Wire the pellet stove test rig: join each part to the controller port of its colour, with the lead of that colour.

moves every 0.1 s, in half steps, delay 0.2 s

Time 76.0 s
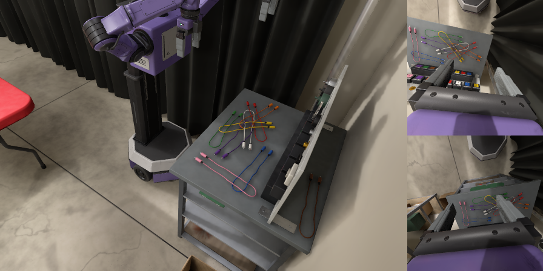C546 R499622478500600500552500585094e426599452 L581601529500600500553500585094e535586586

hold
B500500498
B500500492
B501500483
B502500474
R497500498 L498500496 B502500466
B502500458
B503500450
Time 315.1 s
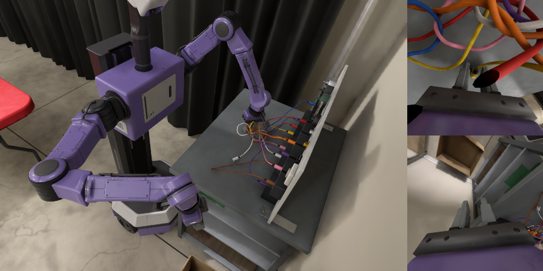C546 R518691333529596506480500598028e419646338 L580720472498599510403500474027e535598489

hold
L500500500500500500473
hold
hold
hold
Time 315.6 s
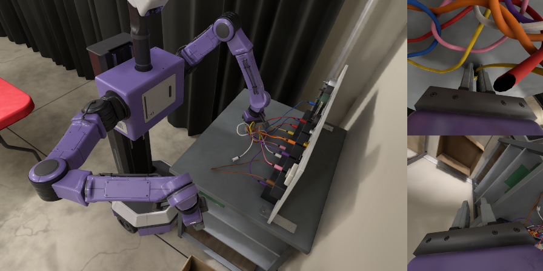C546 R517691333529596506480500598028e419646338 L580720472498599510403500474012e535599489

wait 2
L499474502
L499448502e476474524
L500412500
L498392499
L500392500
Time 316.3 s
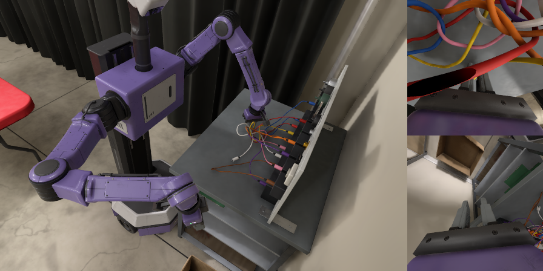C546 R518691333529596506480500598028e419646338 L580715472498599510403501474012e532596491

L499406502
L500432500e460478509
L500454500e468486498
L500472500e481494492
L500484500e488496496
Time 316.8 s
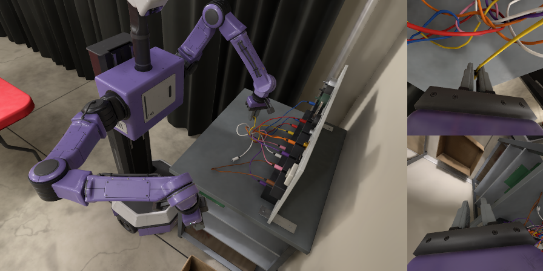C546 R517691334529596506480500598028e419646338 L580699472498600510403501474012e524590496

hold
hold
hold
hold
L499490512497518510500
L497480526495538522500
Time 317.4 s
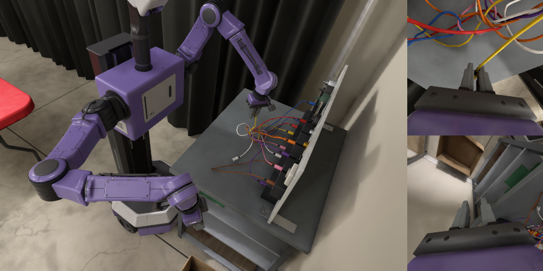C546 R517691334529596506480500598028e419646338 L580696472498599510403500474012e522589495

L505468545493568535500
L517460559493592541500
L540458569493614541500e569530593
L560456573494628536500e572540587
L583460573492638529500e572548580
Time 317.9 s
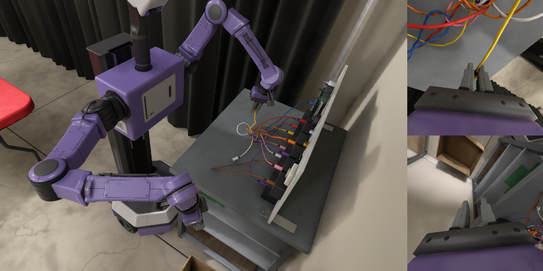C546 R517691334529596506480500598028e418646338 L581690479483598511403481517012e529591508

L601462572490642523500e568552572
L616468569488644516500e564558568
L630472567484644510500e561562568
L643478567480644502500e557570570
L654482566478642493500e551576578
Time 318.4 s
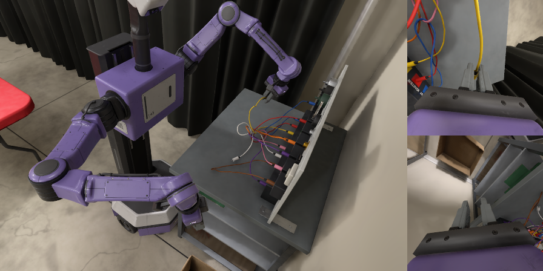C546 R517691334529596506480500598028e418646338 L600683492483596521459474587012e543601522

L664488570470634474500e535582604
L666494570460622453500e516594632
L659500567449596429500e491610663
L646504554438570413500e471634673
L625508532438542413500e466642649
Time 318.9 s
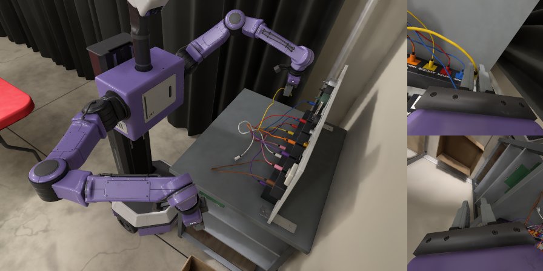C546 R518691333529596506480500598028e418646338 L627681503507599508532490594012e549613536

L602510509447524425500e474636607
L575510493462510447500e491598557
L552506485478504467500
L530504485488500483500
L516500490
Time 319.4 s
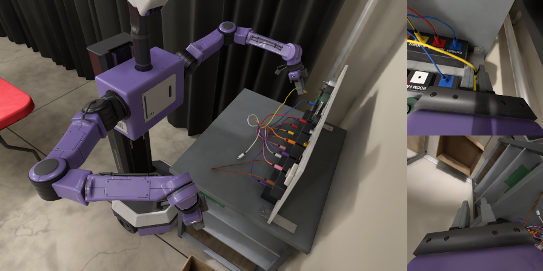C546 R518691334529596506480500598028e419646338 L648683509548582470553500585012e545636561

L508500493
hold
hold
hold
L500498500
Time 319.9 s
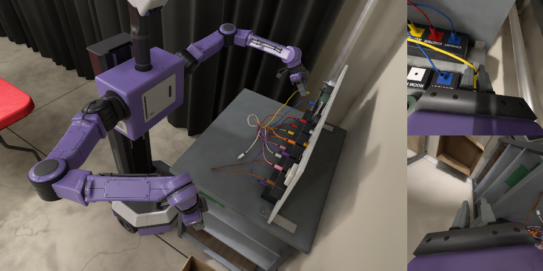C546 R518691333529596506480500598028e419646338 L651684508553578467553500585012e546638561

hold
L503498500
L517498491
L535496482
L543498475
L544498473
L536500477
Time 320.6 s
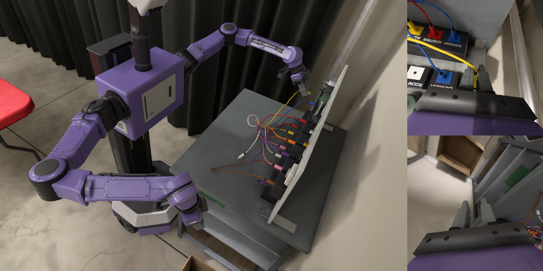C546 R517691334529596506480500598028e419646338 L653684507552579467553500585012e547636559

L526498483
L516498490
L511500493
hold
L504500498
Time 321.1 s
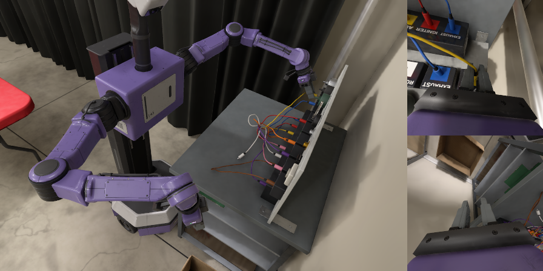C546 R517691334529596506480500598028e419646338 L659683503552579467553500585012e553633551

hold
hold
L508500496498500499500
L513502493498500496500
L516502490
L515502491498500496500
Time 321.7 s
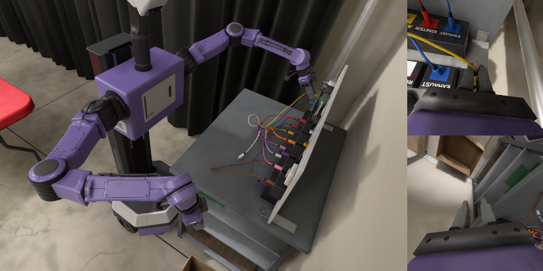C546 R517691334529596506480500598028e419646338 L660683502552578467553500585012e553633550

hold
hold
R502502497 L512500491
hold
hold
hold
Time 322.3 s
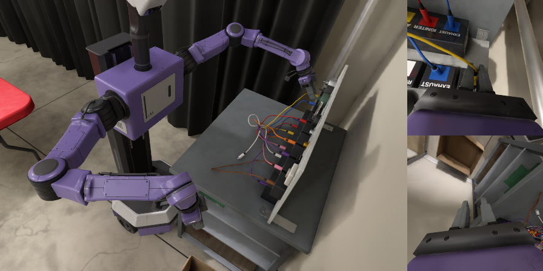C546 R517690334529596506480500598028e419646338 L661683502553578466553500585012e554633549

L512502491
L516502490
hold
R506504499
L513502493
hold
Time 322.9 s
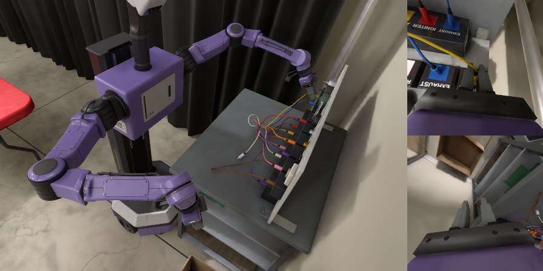C546 R517690334529596506480500598028e418646338 L661683501553578467553500585012e554633548

hold
hold
L515502491
L516502490
L519502489
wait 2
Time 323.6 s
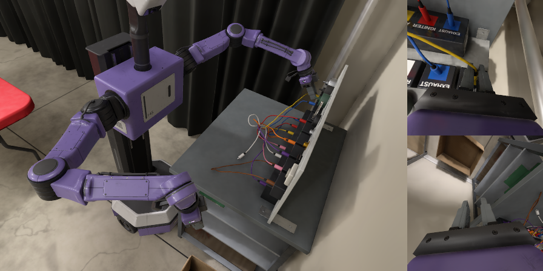C546 R517690334529595506480500598028e419646338 L661683501553578466553500585012e554633548

hold
hold
L507500498498498499500
L498500503500498500500
L495500503
hold
